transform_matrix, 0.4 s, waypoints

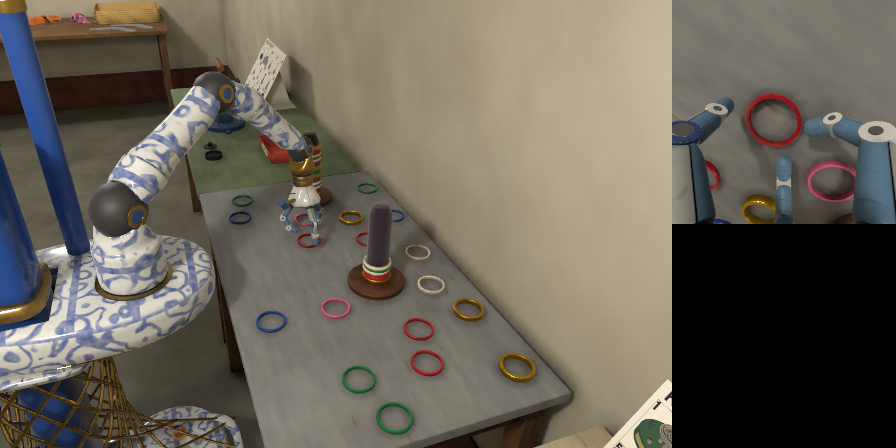R 521 255 21, 1 -17 -98, -8 98 -17, 73, tips 0 -70 147, 28 16 132, -28 16 133. Base. Camera 168 -989 837, 29 80 -52, 95 -33 2
matrix: -0.997 -0.080 0.010 0.521 -0.081 0.981 -0.175 0.255 0.005 -0.175 -0.985 0.021; gripper: 0.073; thumb: 0.000 -0.070 0.147; index: 0.028 0.016 0.132; middle: -0.028 0.016 0.133
base: 0.000 0.000 0.000

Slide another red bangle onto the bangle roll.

matrix: -0.997 -0.081 0.011 0.521 -0.081 0.981 -0.174 0.255 0.003 -0.174 -0.985 0.006; gripper: 0.074; thumb: 0.000 -0.071 0.147; index: 0.028 0.016 0.133
